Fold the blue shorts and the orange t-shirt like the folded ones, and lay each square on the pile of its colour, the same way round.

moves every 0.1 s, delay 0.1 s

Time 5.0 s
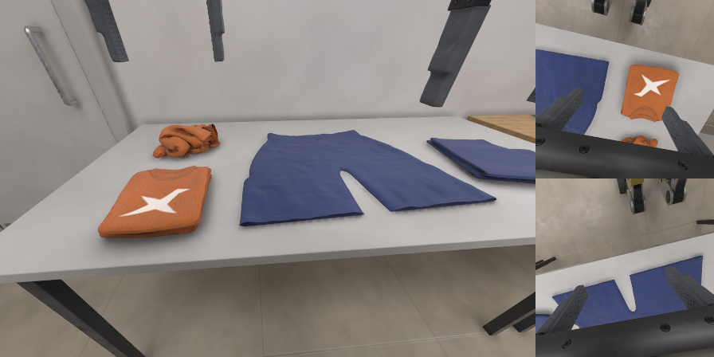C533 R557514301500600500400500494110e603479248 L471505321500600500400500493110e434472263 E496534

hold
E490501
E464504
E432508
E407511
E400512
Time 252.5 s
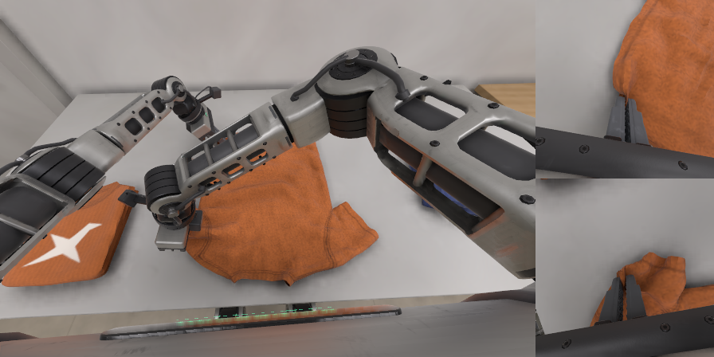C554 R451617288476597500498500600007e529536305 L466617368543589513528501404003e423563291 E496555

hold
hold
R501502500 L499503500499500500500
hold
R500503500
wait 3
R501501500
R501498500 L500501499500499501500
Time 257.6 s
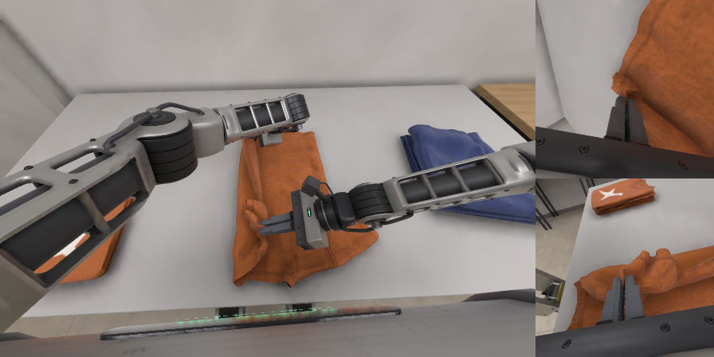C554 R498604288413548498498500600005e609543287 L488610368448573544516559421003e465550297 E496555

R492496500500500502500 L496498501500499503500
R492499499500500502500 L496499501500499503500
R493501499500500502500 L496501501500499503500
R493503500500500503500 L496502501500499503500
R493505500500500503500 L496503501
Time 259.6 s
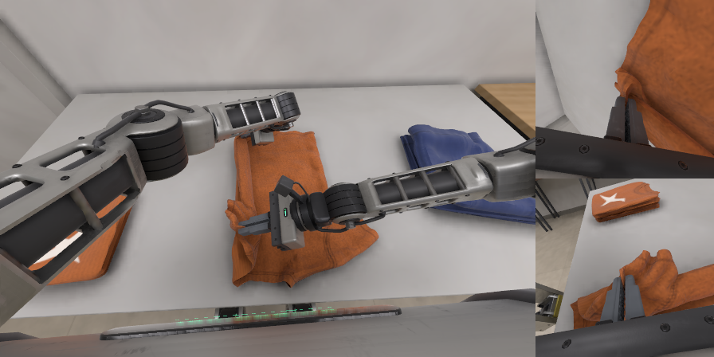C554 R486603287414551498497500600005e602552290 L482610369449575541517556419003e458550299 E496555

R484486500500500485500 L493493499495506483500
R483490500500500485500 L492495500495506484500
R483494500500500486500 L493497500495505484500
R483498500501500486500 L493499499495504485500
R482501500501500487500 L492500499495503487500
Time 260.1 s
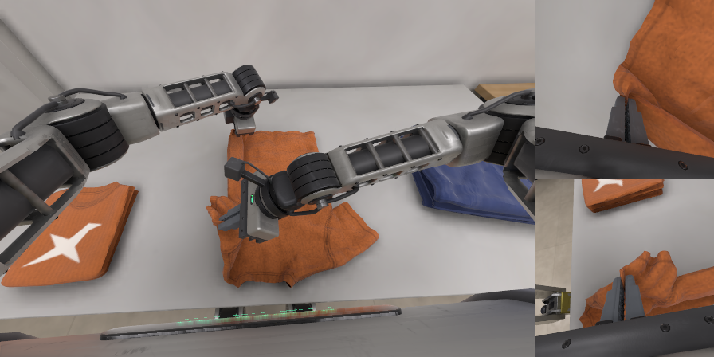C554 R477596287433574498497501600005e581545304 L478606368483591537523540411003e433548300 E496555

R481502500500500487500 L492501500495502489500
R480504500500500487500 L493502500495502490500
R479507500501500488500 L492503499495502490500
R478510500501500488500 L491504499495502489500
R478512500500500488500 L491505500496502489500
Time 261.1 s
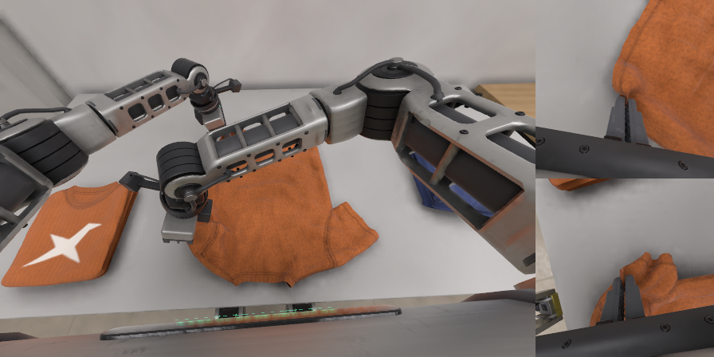C554 R456606287470595499497500600005e540541308 L469610368520596521527515405003e421552295 E496555

R499501500
hold
L500500500
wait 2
R502499500500500502500 L500499500500499501500
R505498500500500503500 L501499500501499502500
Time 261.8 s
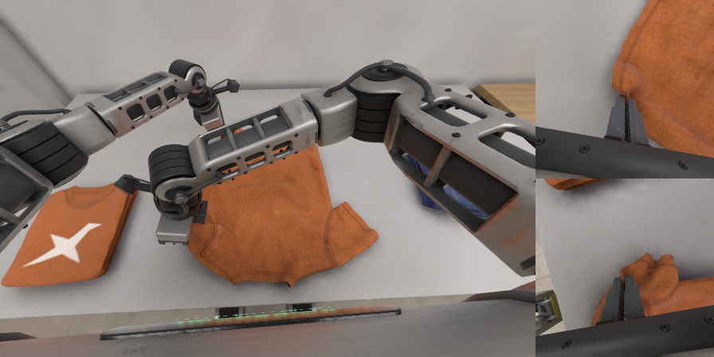C554 R455606287471596499497500600005e540541308 L469610368520596521527515405003e421552295 E496555

R509496500500500506500 L504498500502500504500
R512494500499501509500 L505497500502499506500
R515493500499501511500 L506496500503499508500
R517493500500500512500 L506496501504499509500
R518494500500500512500 L507497501504498509500
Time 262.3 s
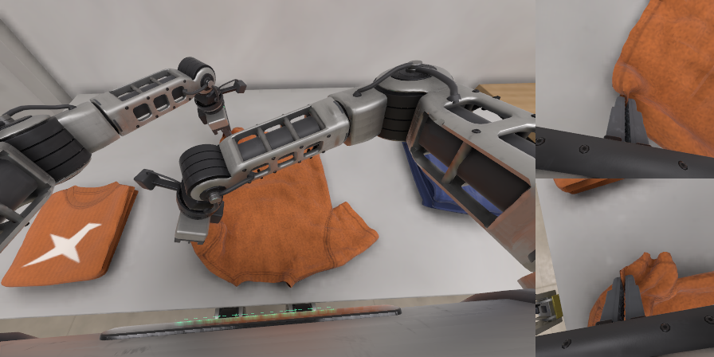C554 R460604287458591499498500600005e551542309 L471609368511596525527521406003e423551296 E496555

R518495500499500512500 L507497500503498509500
R517496500499500513500e539507494 L507498500503499509500
R516497500500500513500 L507498500504499509500
R516499500500500513500 L507499500504498510500
R517500500499500513500 L507500501505497511500
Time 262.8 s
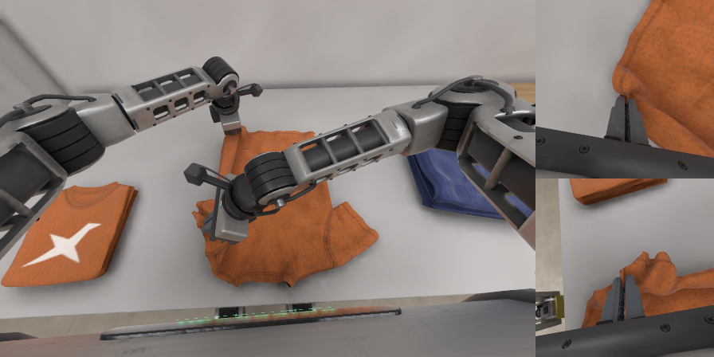C554 R471600287436576499498500600005e577548305 L475607368492594532524533409003e431548299 E496555

R516501500499500513500 L507501501505496512500
R516501500500500514500 L507501500505495513500
R516502500500500514500 L507501500505496514500
R515503500499500514500 L507501500505496514500
R515505500499500514500 L507502501505495513500
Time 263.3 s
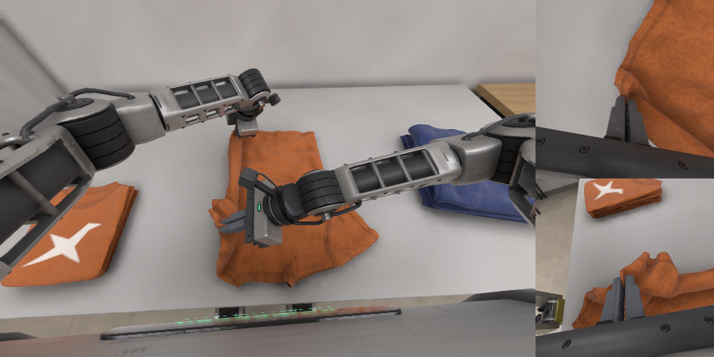C554 R479601287419559499498500600005e593553295 L479607368469587539522546414003e442548301 E496555

R515506500500500514500 L507503501505496513500
R514505499500500512500 L506503500505496512500
R511505500500500510500 L505502500505497510500
R507504500500500508500 L504502500503498508500
R504503500500500505500 L502501500502499505500
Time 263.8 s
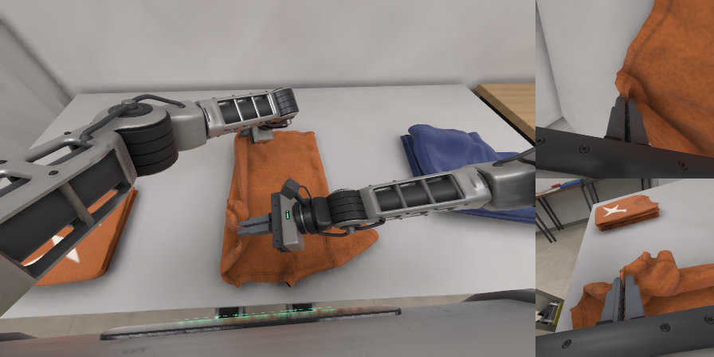C554 R487604287408538498498500600005e604555286 L482609368448574543516558420003e459549299 E496555

R502501500 L501500500
hold
hold
hold
hold
R500499500499500503500
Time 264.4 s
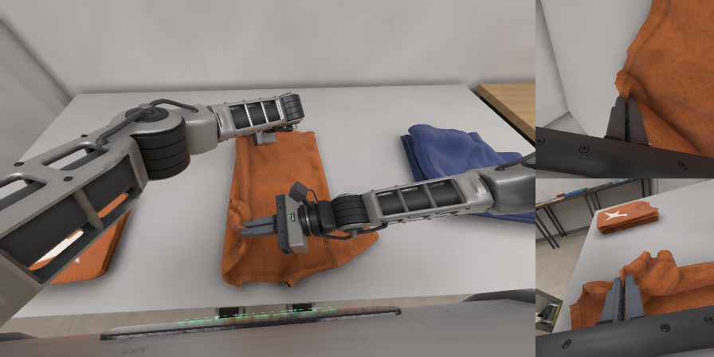C554 R488604287406534498498500600005e605556285 L483609368444571544514560421003e462550298 E496555

R501497500499500507500
R502496500500500510500
R503496500500499511500
R503497500500499512500
R502497500500500512500
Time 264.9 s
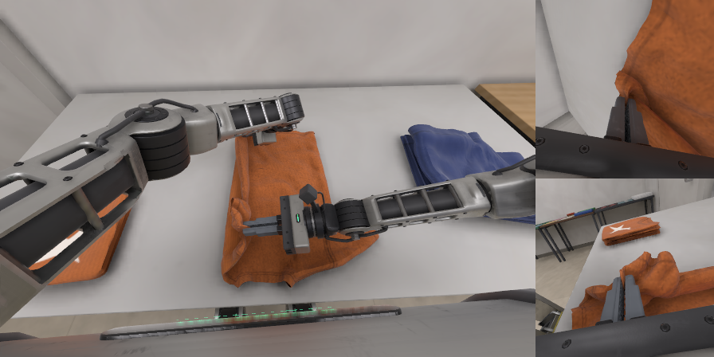C554 R489603287401517497497500600005e605557284 L483609368444571544514560421003e462550298 E496555

R503498499499500511500
R503498500499500509500
R502499500500500505500
R501500500
hold
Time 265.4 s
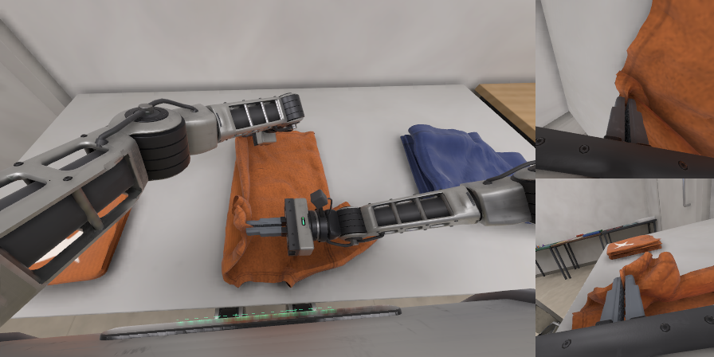C554 R490602287400503498498500600005e605560283 L483609368444571544514560421003e462550298 E496555

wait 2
R501501500
R503501500
R505502500
R506502500
R508502500
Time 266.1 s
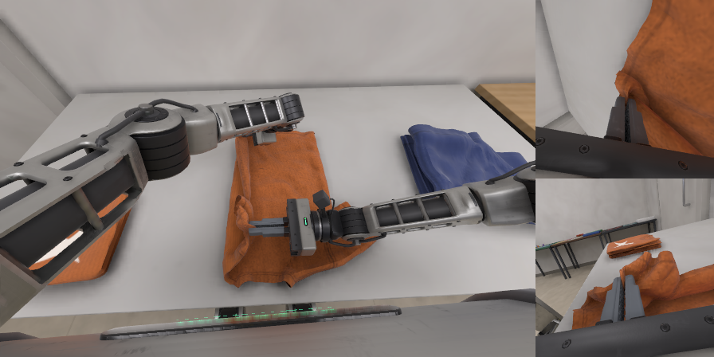C554 R492603287400504498498500600005e606559282 L483609368444571544514560421003e462550298 E496555

R510501500500500500510
R511501500
R510500500500500500520
R509499501500500497500
R509497501500500494526
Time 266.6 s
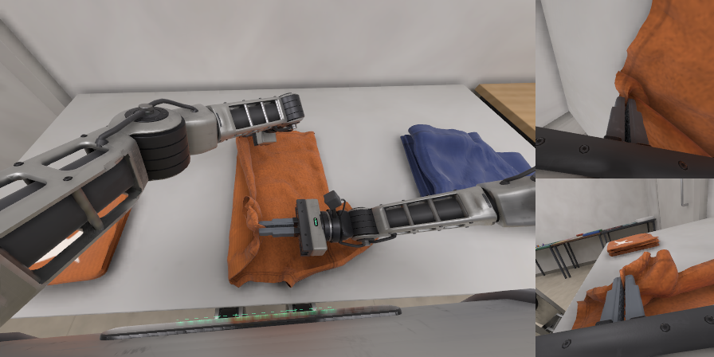C554 R498603287400506498498500600005e609556281 L483609368444571544514560421003e462550298 E496555

R510494501500500488500
R509490502501500483524
R508486503501500481500
R506485504500500481504
R503486505500500481500
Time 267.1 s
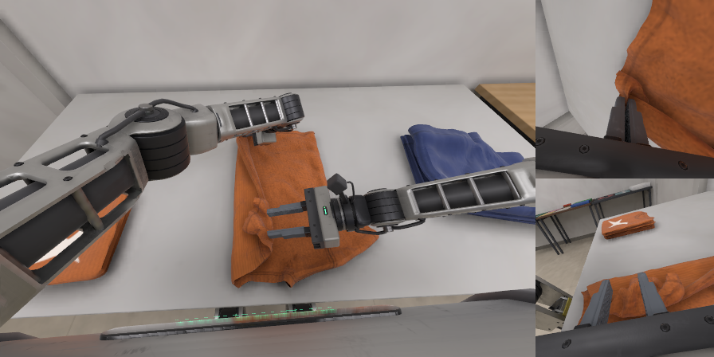C554 R502598288405532498498500600041e614543281 L483609368444570544514560421003e462550298 E496555

R501487506500499481500
R500487508501499481500
R499488510501500481504
R499488512501500481500
R500489514501500482500
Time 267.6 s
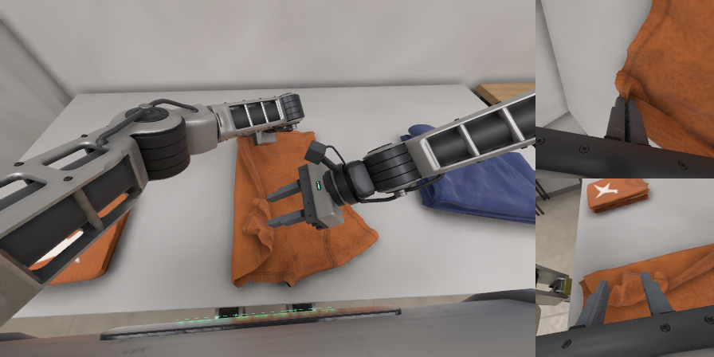C554 R503590293425566498498500600045e600508294 L483609368444570544514560421003e462550298 E496555

R500492512501500486500e460450504
R499495509501500491500e476473501
R500496508500500494500e488487499
R500495506500500494500
R500496504500500494500
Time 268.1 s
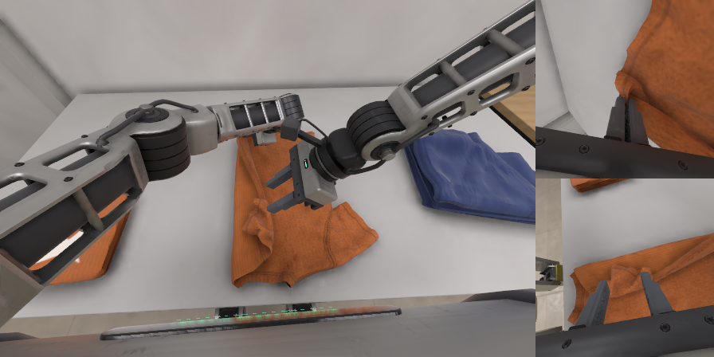C554 R503587298439579499498500600045e587493294 L483609368444571544514560421003e462550298 E496555

R499496504500500496500
R499498503500500497500
hold
hold
hold
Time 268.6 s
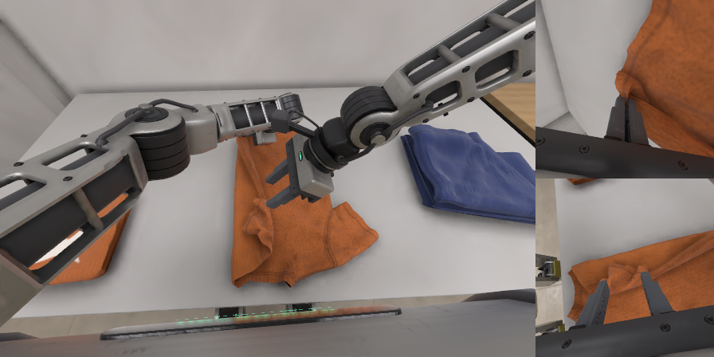C554 R503586299443582499498500600045e587492294 L483609368444571544514560421003e462550298 E496555

R502499501
R503498501500500499500 L500500500500499500510
R505496502500500498500e511506498 L500500500500499500508
R507495503500500497500e515508497 L500500500500500500518
R510493504500500496500e515510495
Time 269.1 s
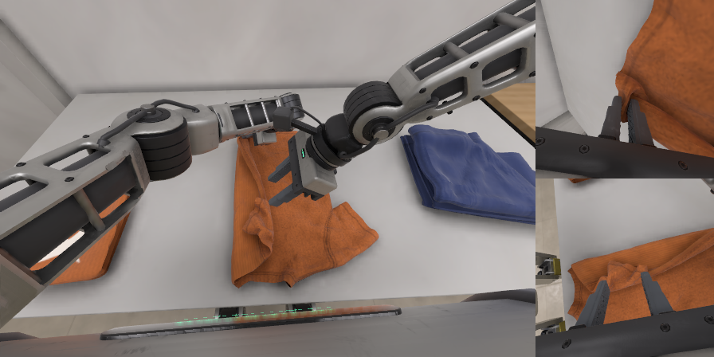C554 R505585300445584499498500600045e592495293 L483609369444571543515560421024e463550298 E496555

R512492505500500494500e516508493 L500501500500500500506
R513490506500500493500e516508493
R514490506500500493500e514507494
R515491506500500494500e513506494
R515491506500500494500e511505494
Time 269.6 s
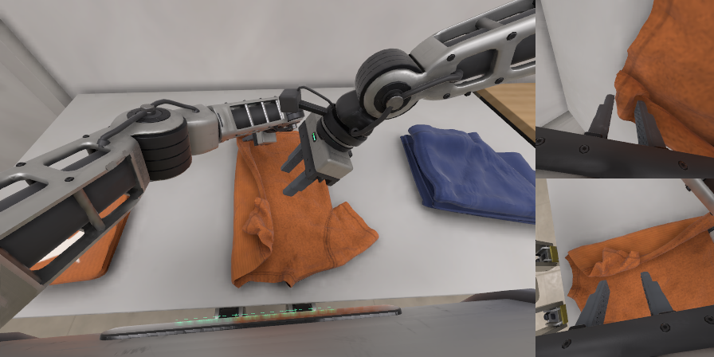C554 R512580303456590499498500600045e600499289 L483609369444571543515560421030e463550298 E496555

R515491506500500493500e507501494 L502498499
R515492505500500493500 L504495498500500500503
R516493505500500493500 L509488495
R516493506500500493500 L513481492
R516494505500500493500 L512479490
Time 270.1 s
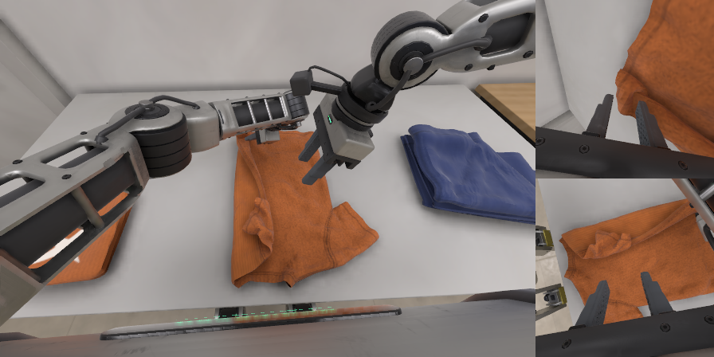C554 R520575306466594499498500600045e603498287 L486605367444571543515560421033e463549298 E496555

R516494504500500493500 L509480490499501500500
R516495504500500494500 L504482490495506497500
R516495505500500494500 L500484490491511494503
R516495505500500494500 L496485490489512493500
R516496504500500495500e507505496 L495487490489513492500
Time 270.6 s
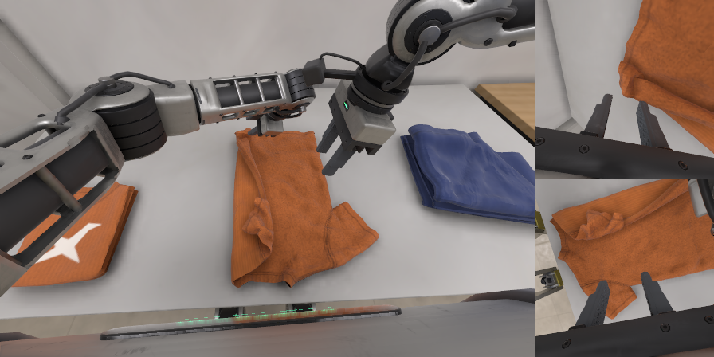C554 R530572309479598499498501600045e605496283 L489594361455579542508550414036e451542302 E496555

R517496504501500495500e508506496 L493487489489513492500
R517496504501500494500 L491487489489513493500
R516496504500500494500 L489488489489513493500
R517497504500500495500 L486489488489513492500
R517497504500500495500 L484489488489512492500
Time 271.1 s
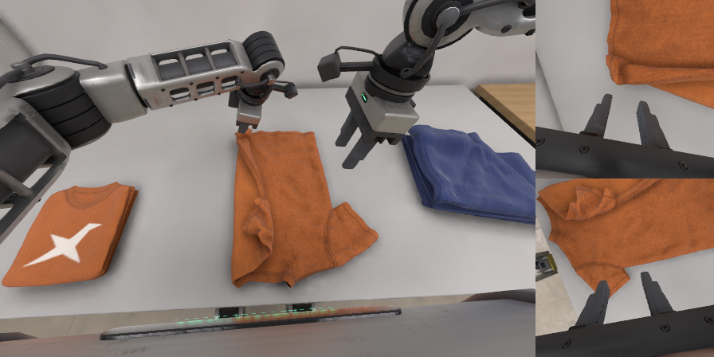C554 R538570311488599499498500600045e608498281 L484588355475591534492533406036e436539302 E496555

R517497504500500495500 L482489488489512493500
R516498503500500495500 L480490488490512493500
R515498503500500495500 L480492488491511493500e472503490
R512499503500500496500 L482494490492509494500
R510499502500500497500 L484496492493507496500
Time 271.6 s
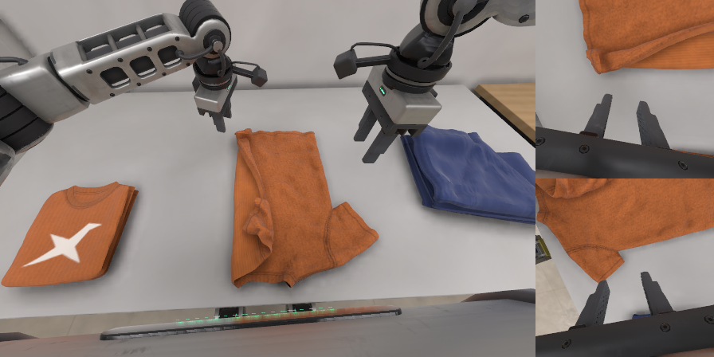C554 R548569313497600499498501600045e611498278 L473582348496598518473517405036e416538297 E496555

R507500501500500498500e504505499 L489497495495505498500
R504500500e503507501 L493499497497503499500
R502500500 L497500499
hold
L500500500500500500500
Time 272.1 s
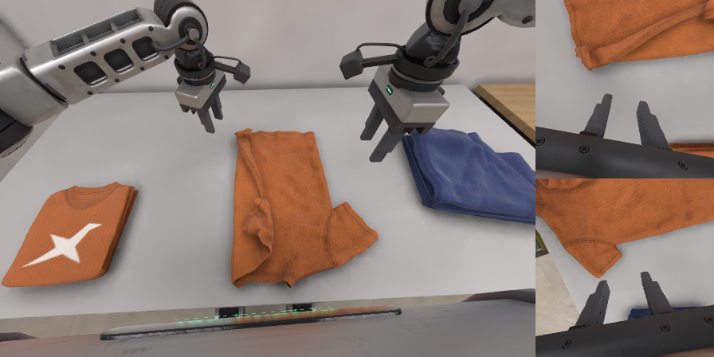C554 R550569313499600499498501600045e612500278 L469581346499599514468513406036e413538295 E496555

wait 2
L500500499500499500500
L500500498499497499500
L500500497497495498500
L500500495495493497500
L501501493494491497500
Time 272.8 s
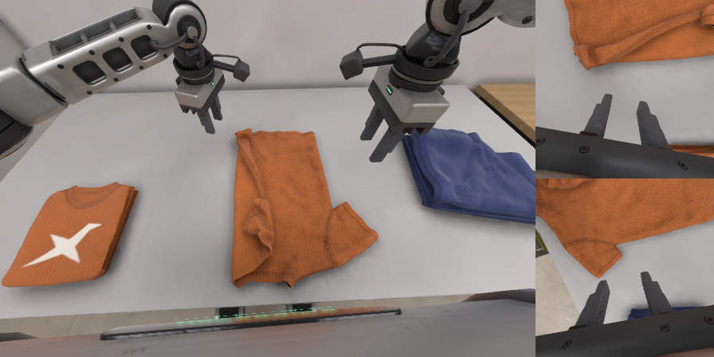C554 R550569313499600499498501600045e612500278 L469581345501600509475509404036e413538295 E496555

L501501491493489496500
L501501489491487495500
L500501488490485495500
L501502487490484495500
L502502487491485494500
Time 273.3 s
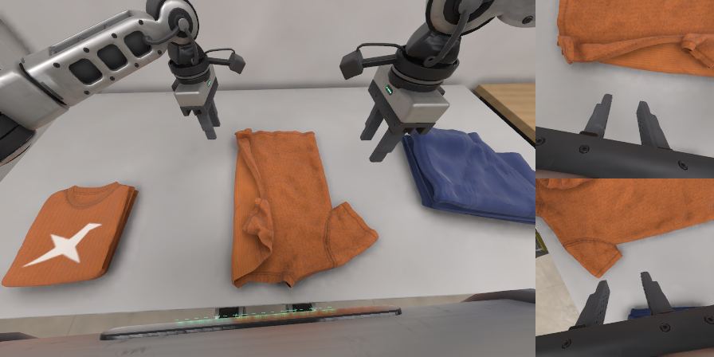C554 R550569313499600499498501600045e612500278 L470582339509599494501494400036e412541294 E496555

L502502486491485494500
L502502486490485495500
L503504485490485495500
L503504485490485494497
L503504485490485494497
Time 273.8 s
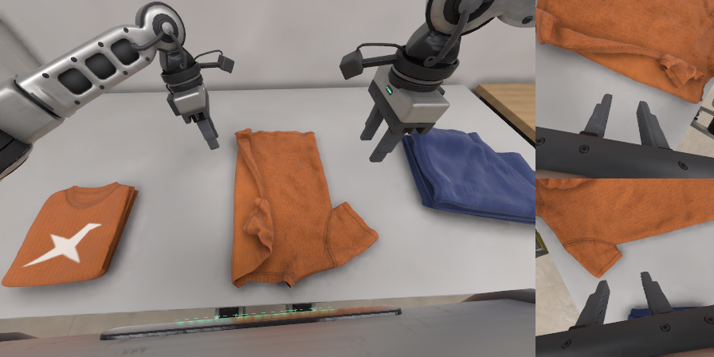C554 R550569313499600499498501600045e612500278 L471584331524595481528474407033e408545291 E496555

L503504485490485494500
L504505484491485495500
L504506484491485495500
L505506484490485494500
L505506483490485494500
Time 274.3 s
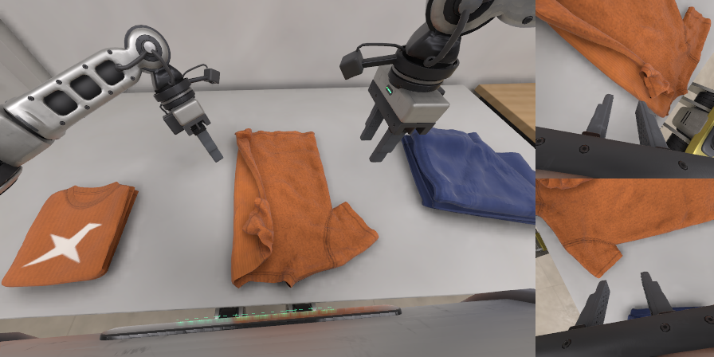C554 R550569313499600499498501600045e612500278 L473587322541587473549454426033e402551285 E496555

L505507483490485495500
L505508483490485495500
L505508482491485494500
L505508482491485494500
L506509482490485494500
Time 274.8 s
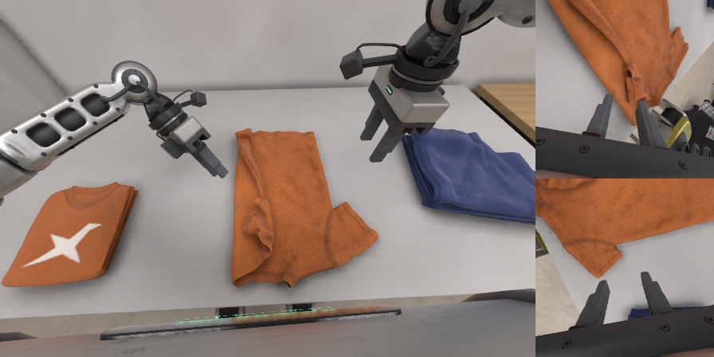C554 R550569313499600499498501600045e612500278 L476591312557577472561437452033e395557275 E496555

L507510483490485494500
L507511482491486494500
L508512482491486494500
L511520483493488492500
L515527484496491490500
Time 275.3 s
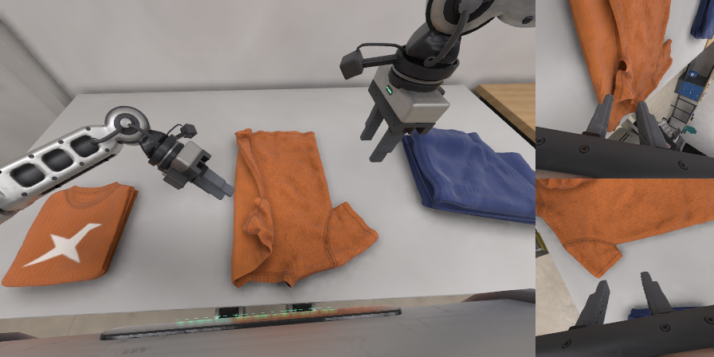C554 R550569313499600499498501600045e612500278 L481598302573564478561423481033e390563263 E496555

L515529486497493490500
L513527489498494492500
L510519493499496495500
L506511496499498497500
L503505498
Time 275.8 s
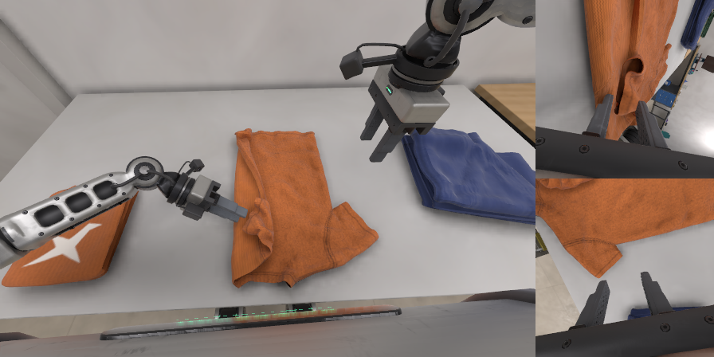C554 R550569313499600499498501600045e612500278 L487610297583553483552415489033e391570256 E496555

hold
hold
L501500499
L503500499
L506500498
L508500498
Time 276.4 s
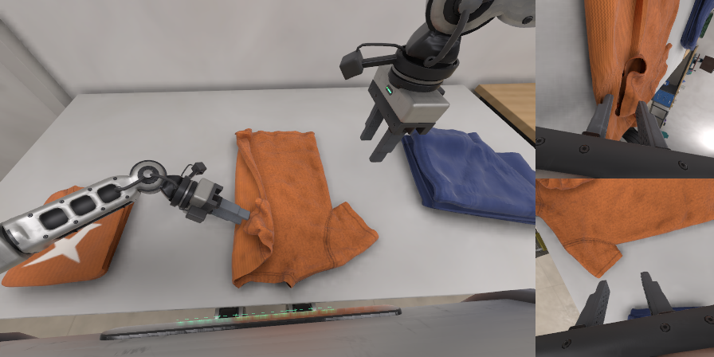C554 R550569313499600499498501600045e612500278 L489611296583553483552415490033e392571256 E496555

L508500498
L508500498
L508500497
L508500497
L508500498
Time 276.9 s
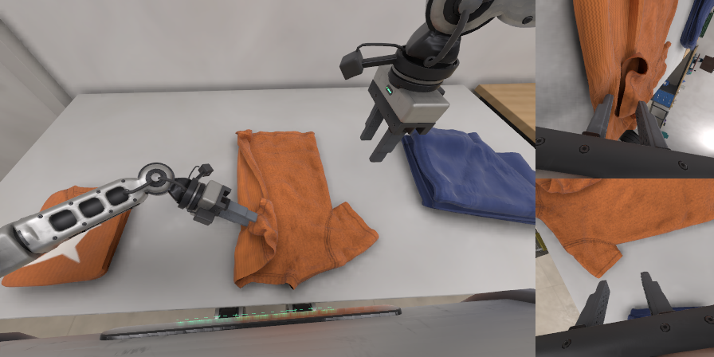C554 R550569313499600499498501600045e612500278 L493611295583553483552415489033e393572257 E496555

L508500498
L506500498
L504500499
hold
L501500500
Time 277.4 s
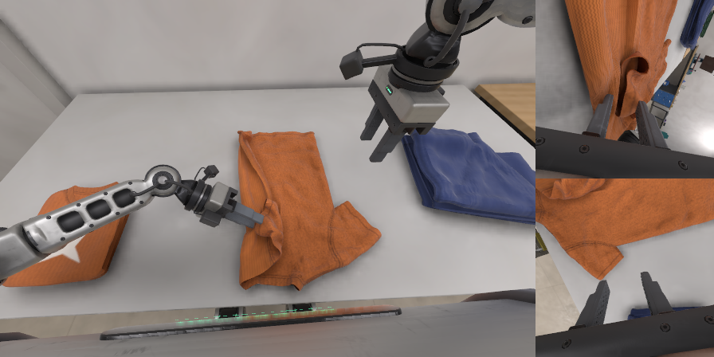C554 R550569313499600499498501600045e612500278 L496611294583553483552415489033e395573258 E496555

hold
hold
hold
hold
hold
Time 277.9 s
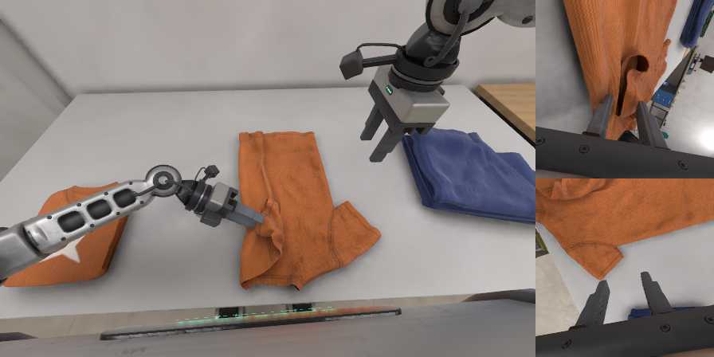C554 R550569313499600499498501600045e612500278 L496611294583553483552415489033e395573259 E496555

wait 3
L500499500501500501500
L499497500501500503503
L499495500502500507500
L500494500502500510506
L500493500502500511500
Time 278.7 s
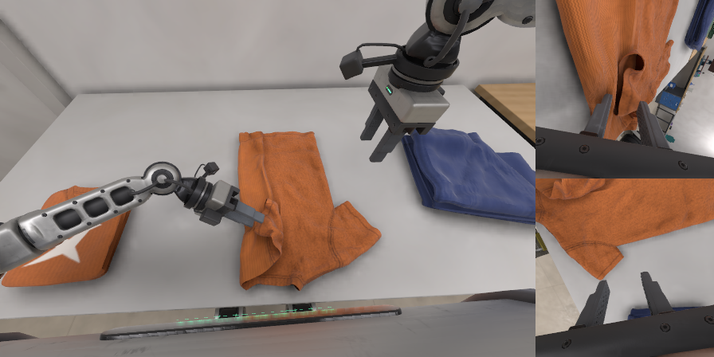C554 R550569313499600499498501600045e612500278 L496609294577561484560421487039e394571261 E496555

L500494500502500511500
L500497500502500511500
L501499500503500511503
L503500500503500512500
L504500500502500512500
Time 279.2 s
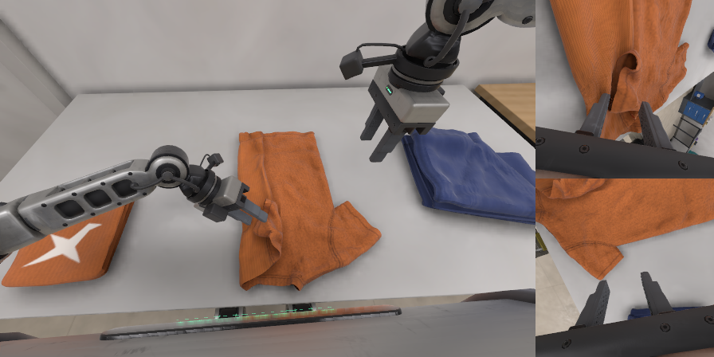C554 R550569313499600499498501600045e612500278 L496607294564576488574435484042e396568267 E496555

L505500499502500512500
L505500499502500511500
L505500499502500511500
L504501499502500511503
L503503499502501510500
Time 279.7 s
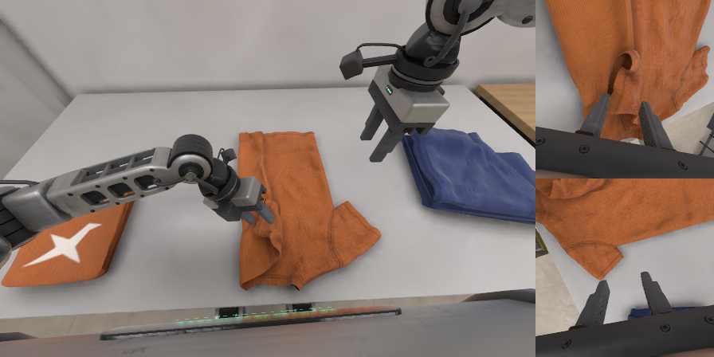C554 R550569313499600499498501600045e612500278 L499607294544589491587455482045e406567278 E496555

L501505500502501508500
L500508500501500505500
L500511500
L500508499
hold
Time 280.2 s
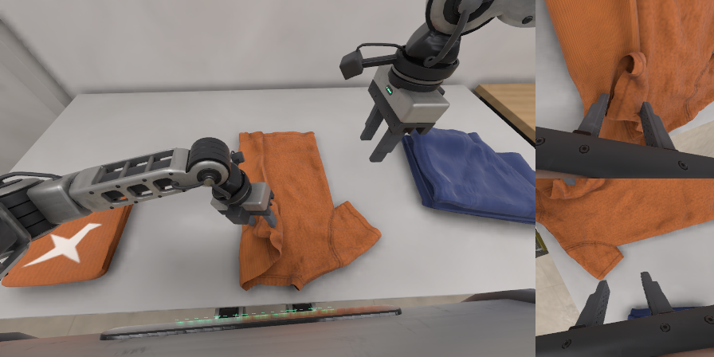C554 R550569313499600499498501600045e612500278 L499611293537593493591463481045e409568280 E496555

hold
hold
L499500501500500500494
L498501501500500500490
L497501501500500500490
L497501500500500500490
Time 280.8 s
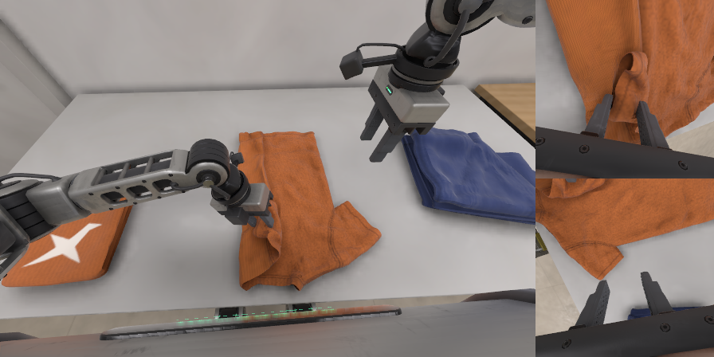C554 R550569313499600499498501600045e612500278 L498612294537593493591463481029e409567280 E496555

L497501500
L497502501500500500493
L498502501
L497501501500500500494
L497501501
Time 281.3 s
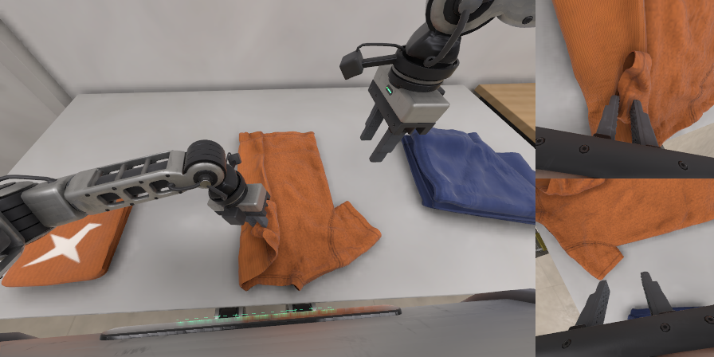C554 R550569313499600499498501600045e612500278 L497613294537593493591463481012e407567279 E496555

L497501501500500500496
L497501501
L497501501500499500495
L498501500
L498501500
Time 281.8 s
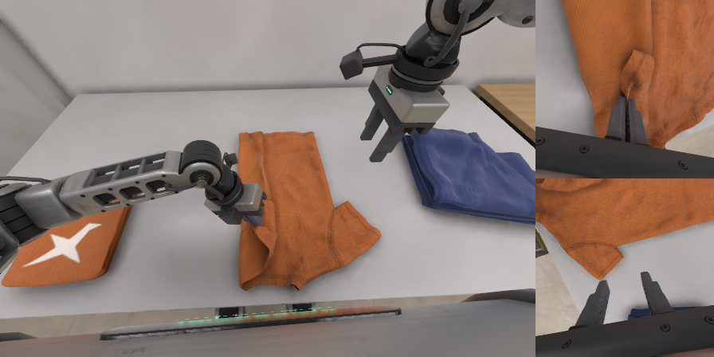C554 R550569313499600499498501600045e612500278 L495613295537593493591463481002e406567278 E496555

hold
hold
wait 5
L499498500499500499500
L497495500
L494491499500500498500
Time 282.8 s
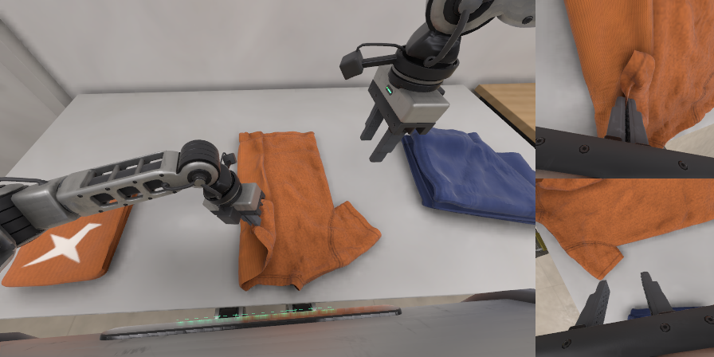C554 R550569313499600499498501600045e612500278 L494612295537592492591462482002e405567278 E496555

L492487499500500497500
L489484498499501497500
L486482498499501496500
L484484498499500496500
L483488497499500496500
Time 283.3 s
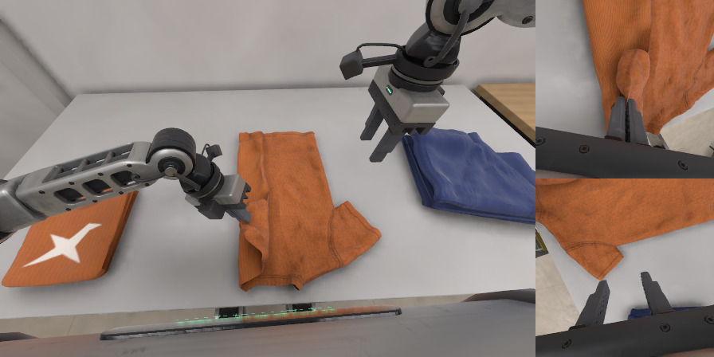C554 R550569313499600499498501600045e612500278 L488605294543590491588456481002e399563275 E496555

L482492497499500495500
L481496497498501495500
L480498497498501495500
L478499497499501495500
L477499497499502495500
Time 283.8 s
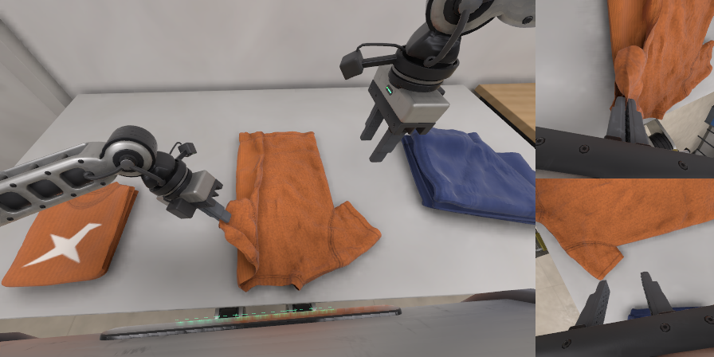C554 R550569313499600499498501600045e612500278 L478601292551586489584448482002e388558265 E496555

L476499497499502496500
L476499497499501496500
L477500497499501495500
L478502497499501495500
L479504497499502496500
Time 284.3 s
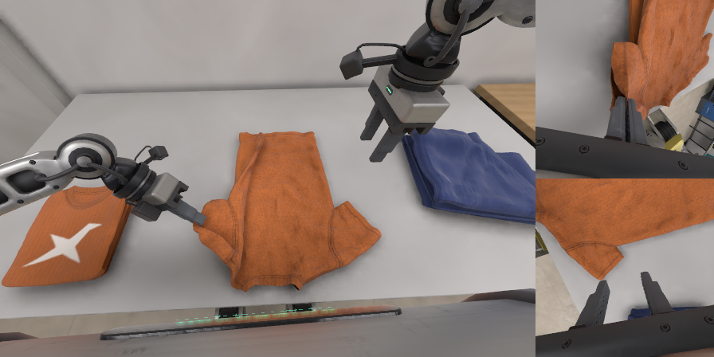C554 R550569313499600499498501600045e612500278 L464601290558580486578440480002e378551250 E496555

L480506498499502497500
L480509498498502497500
L481512498499502497500
L481513498499502497500
L484512498499501497500
